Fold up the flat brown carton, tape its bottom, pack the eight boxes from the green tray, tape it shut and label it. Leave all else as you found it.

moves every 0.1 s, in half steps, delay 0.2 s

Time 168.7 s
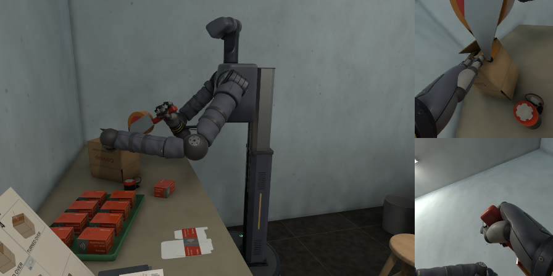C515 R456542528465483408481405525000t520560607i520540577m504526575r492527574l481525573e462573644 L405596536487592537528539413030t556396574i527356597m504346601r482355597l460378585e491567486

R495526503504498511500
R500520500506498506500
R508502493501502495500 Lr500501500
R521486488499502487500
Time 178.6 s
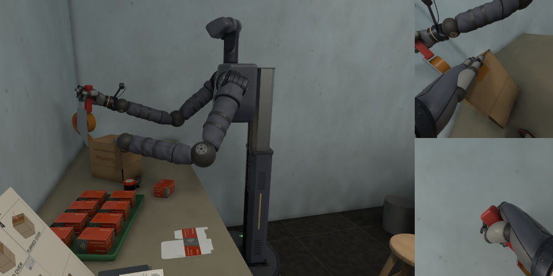C515 R352527571455489411421458545000t520560607i520540577m504526575r492528575l481525573e459569636 L412599555483587547528550418030t556396574i527356596m504347602r482355598l460377585e499575490

R512498493498500485500 Li500506506r499504504l501500500
R517502493499500478500e477484564
R517506490499500475500e475476564 Lm500505505
R514506492500500479500e481478546 Li500506507l500501501
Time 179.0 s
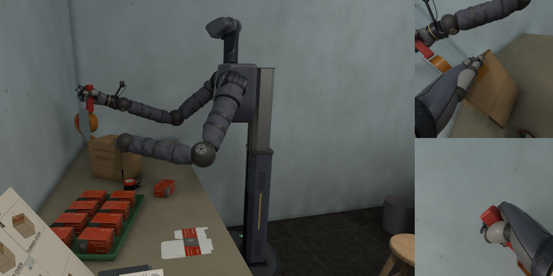C515 R355527570454492412418467546000t519560607i520540577m504526575r492528575l481526573e457568644 L412599555483587547528550418029t556396574i527356596m505347602r482355598l460376585e499575490

R508504493500500488500e489488525
Re493492511
Li499506506
Li499507506
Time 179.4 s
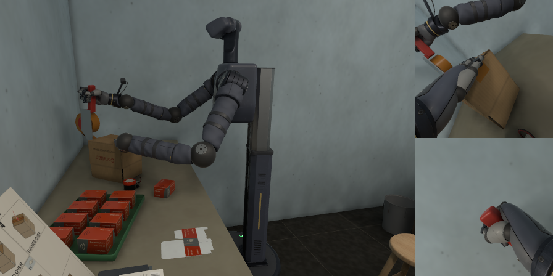C515 R357528569453495412416473546000t519560607i519540577m504527575r492529575l481526573e455566649 L412599555483586547527550418029t556396574i527356597m504347602r482355598l460377585e499575490

R499498498498500492500 Li499506506
R499500498496500486500 Li500506506l499501501
R498500497497502483500 Li500507507
hold
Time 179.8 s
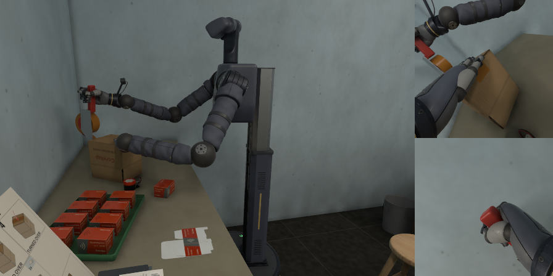C515 R356528569454495412415475546000t519560607i519540577m504527575r492529575l481526573e455565650 L412599555483587547527550418029t556396574i527356596m504347602r482356598l460377585e499575490

Rr500500496 Lr499503504l500501501
R501498497r500501496 Li499507508
hold
R501492497 Lr499504504
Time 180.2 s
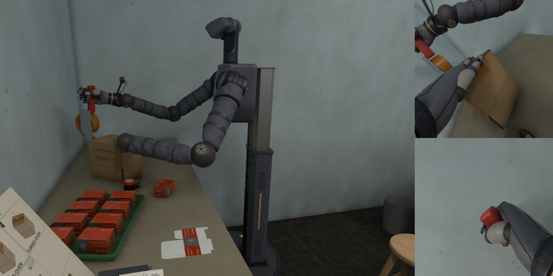C515 R356528569453496412414477546000t519560607i519540577m504527575r492530575l481527574e454564651 L412599555483587547527550418029t556396574i527357597m504347602r482355598l460377585e499575490

R501480497498500489500r500501496e485478511 Li499507507
R502472496497500488500e482472513
R502470496e483472510 Lr499503503
R502470496497502488500e483472507 Lr499503502
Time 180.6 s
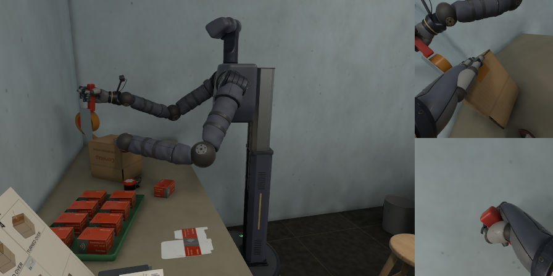C515 R356525569454497411414479546000t519560607i519540577m503527575r491531575l481527574e452561652 L412599555483586547527550418029t556396574i527357597m504347602r482356598l460377585e499575490

R502468496e483472507
R501476495e487478505
R501486497497502490500e491486501 Lr499502503
R501494497e496492500 Lm501504505r499501502
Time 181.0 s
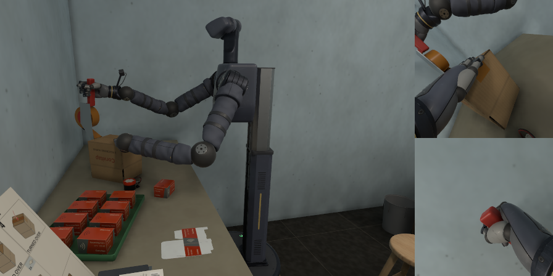C515 R357520569453498412414480546000t519560607i519540577m503527575r491531575l481527574e450557654 L412599555482586547527550418029t556396574i527357597m504347602r482356597l460377585e499575490

Re497494499 Lr499502503
hold
R504490495
R509480492500502496500 Lr500503503
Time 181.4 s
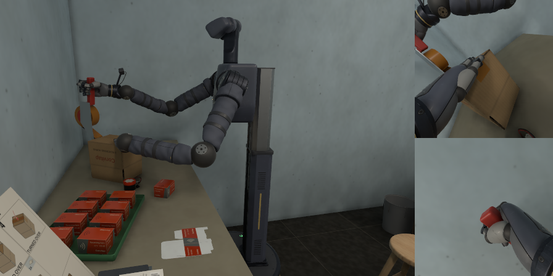C515 R357519569453498412414480546000t519560607i519540577m503527575r491531575l481527574e449557654 L412599555482586547527550418029t556396574i527357597m505347602r482355598l460377585e499575490

R517474490501502502500 Lm500504504
R525478488501500506500
R525484488503500510500
R525486488504502514500e507512496
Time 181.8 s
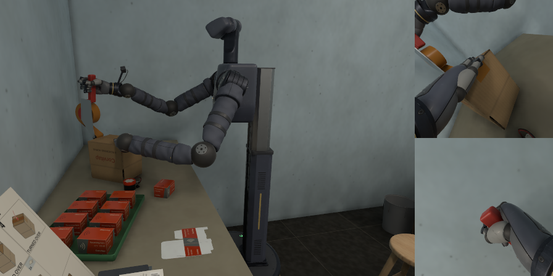C515 R359516567453497412414476546000t519560607i519540577m503527575r491531575l481527574e449557654 L412599555482586547527550418029t556396574i527357597m504347602r482356598l460377585e499575490

R526488489505502516500
R530490487507500517500 Lr500502502
R532498488508500518500 Li499506507m500503504
R536504486507500519500
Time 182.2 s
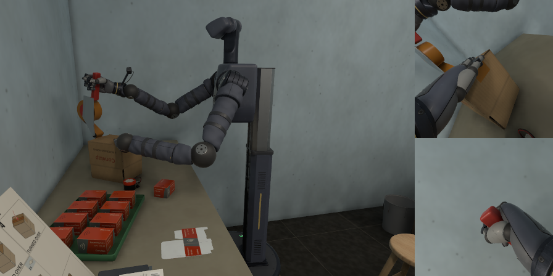C515 R367513564454494412419463545000t519560607i519540577m504527575r491531575l481526573e452561652 L412599555483586547528550418029t556396574i527357597m504347602r482355598l460377585e499575490

R537508483507498517500 Lr500502503
R537508483508498518500 Li499506506
R538508485508500518500e523528489 Li499507507
R538508485508500518500e523528489 Lr500502502
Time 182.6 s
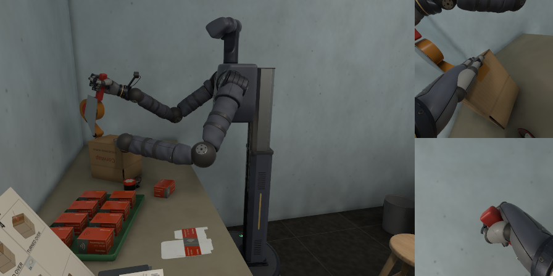C515 R375514561455492411424450543000t519560607i519540577m504527575r491530575l481526573e457568650 L412599555483587547527550418030t556396574i527356597m504346602r482355597l460377585e499575490

R537508483507498519500e525526488 Lm501504504r500503503l500502502
R537510483508498518500e525526488 Lr500502502
R538508485508500518500e527526487
R538508485508500518500e528526484 Lm500503503
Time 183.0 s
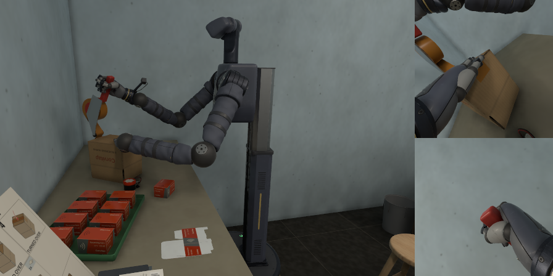C515 R383516558456491411431440540000t519560607i519540577m504527575r491530575l481526573e461573648 L412599555483587547527550418029t556396574i527357597m504347602r482355598l460377585e499575490

R533510485507500517500e531526482
R529514486506500515500e527522487
R522518490504498511500e519514496
R515520494504498507500e514510504
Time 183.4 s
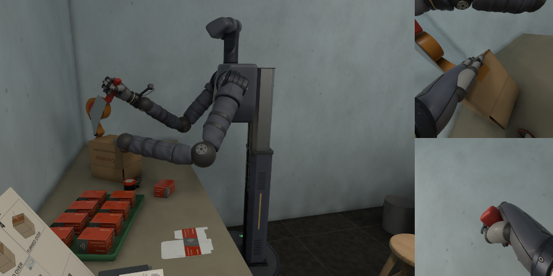C515 R391517555457490410439431538000t519560607i519540577m504527575r491530575l481526573e468579644 L412599555483587547527550418029t556396574i527356597m504347602r482355597l460377585e499575490

R510522494503500505500e510508508 Lr500502503l500502502
R512522493503500505500e503504512
R518520492e500502516 Lr499502502l500502503
R524514490e505504513 Lr500506505
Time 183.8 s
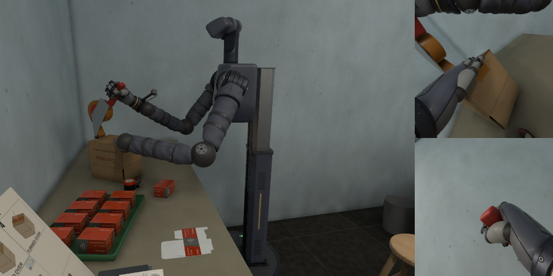C515 R396522553458489410442427536000t519560607i519540577m504527575r491530575l481526573e472582644 L412599555483587547527550418029t556396574i527356597m504347602r482355597l460377585e499575490

R533508485501500502500e513510502 Lr500505504l500501502
R537506483500500500500e518514492 Lr500502502l500501501
R527504487e517512490 L502504499r500502502l500503503
R510504494e510506494 L502484499m501503503r500502502l501505505
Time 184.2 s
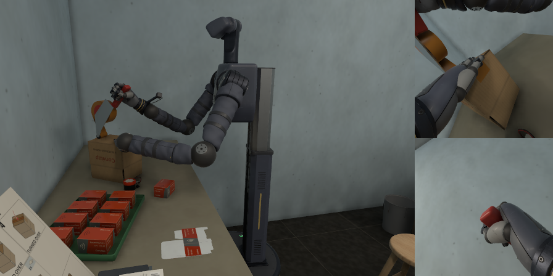C515 R403524550458489410444425535000t519560607i519540577m504527575r491531575l481526573e474584645 L412599555482587547528550418029t556396574i527357597m504347602r482356598l460377586e499575490

Re503502498 L494476482493500495500l500500499
R497502499 L485478455490498494500m500499499r500498499
L480484435488498495500i500499499m499497497r500498498l499495494
L479488429488498495500i501495495
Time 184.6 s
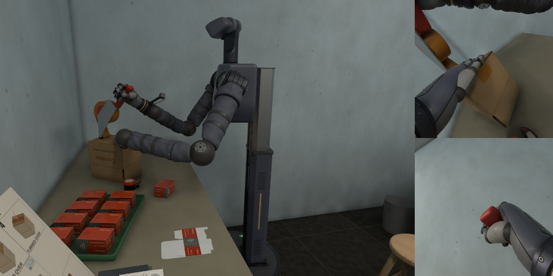C515 R405524550458489410444425535000t519560607i519540577m504527575r491531575l481526573e475584644 L411595550485589543529545416025t556396574i526363603m505349605r482357599l461381590e497571487

L481494439491498496500i501494494
L486506457494498497500r500499499
L493518476495498499500
L497524490
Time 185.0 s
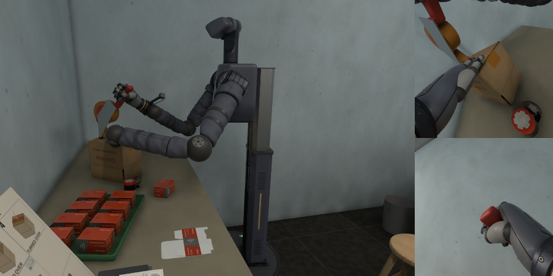C515 R405524549458489410444425535000t519560607i519540577m504527575r491531575l481526573e475584644 L407594537486592537532539414029t556396574i527357597m504347602r482356598l460380589e495567484

R510502497 L499522498
R526502489
R541502483e515508494
R543502482e504504502 Lm500503504r500502502
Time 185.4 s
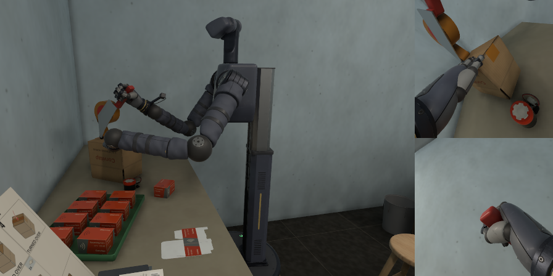C515 R408524548458489410444425535000t519560607i519540577m504527575r491531575l481526573e476585644 L407597535486592536532539414032t556396574i527355595m504344599r482354596l460380589e495568484

R543502482e502502503 Li499503503m500504505
R543502482e510506494
R543502482e512506493 Lr501502503
R543502482e501500497 Li499503504m500504505
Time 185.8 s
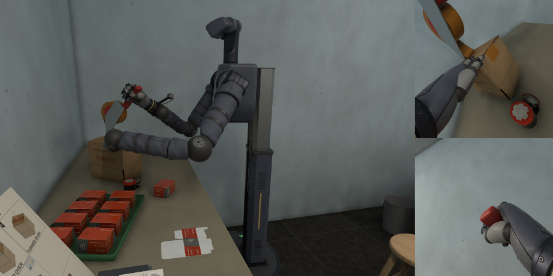C515 R418524545458489410444425535000t519560607i519540577m504527575r491531575l481526573e478586644 L407597535485592537532539414031t556396574i527355595m505345600r482355596l460380589e495568484

R541502483e499500498 Lm500505505
R541500483e503500494 Li500504504
R543500482e498498492 Lm500505506
R543502482e498498492 Li500504504r500501501
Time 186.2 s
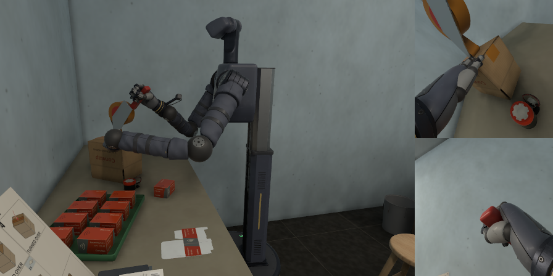C515 R427524541458489410444425535000t519560607i519540577m504527575r491531575l481526573e478586644 L407596536485592537532540414030t556396574i527356596m505346600r482355597l460380588e495568484

R542502480e500500488 Li499504504m499505506
R540502481e494494490 Li499504505
R537504483501500502500e493494495 Li499504505r501502502
R531506486504498507500e498498497
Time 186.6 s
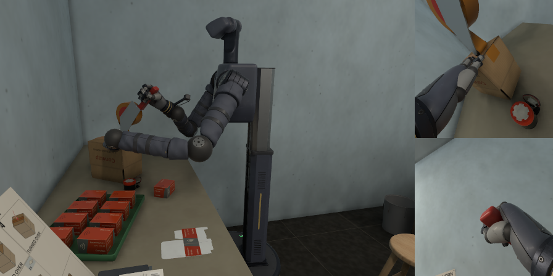C515 R437524537458489410444425535000t519560607i519540577m504527575r491531575l481526573e476585642 L407596536485592537532540414030t556396574i527356596m504346601r482355597l460380588e495568484

R530508487504498511500e502500499
R530508487506500515500 Lm500505506
R528508488507500517500
R528506488507500517500 Lm499505505r500501501
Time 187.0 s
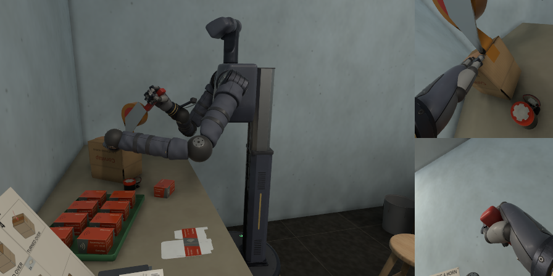C515 R444526534459489409451419532000t519560607i519540577m504527575r491530575l481526573e476585642 L407596536485592537532540414030t556396574i527356596m504346601r482355598l460380588e495568484

R520504491506500515500 Lm499506506
hold
R500500500
hold
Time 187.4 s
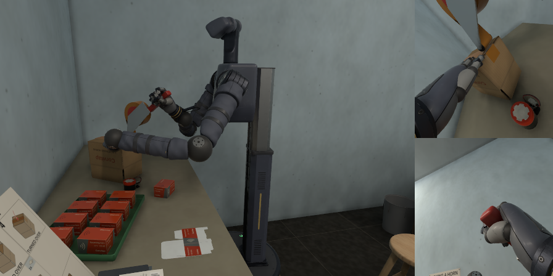C515 R449527532460488409458414530000t519560607i519540577m504527575r491530575l481526573e476585642 L407596536485592537532540414030t556396574i527356596m504346601r482355598l460380588e495568484

hold
R509504495502500503500e496498498 Li499504505m500506506
R520508491500502504500e490494494
R526510489500502504500e484488493 Lr501500501
R524510490e480484493 Li500504504
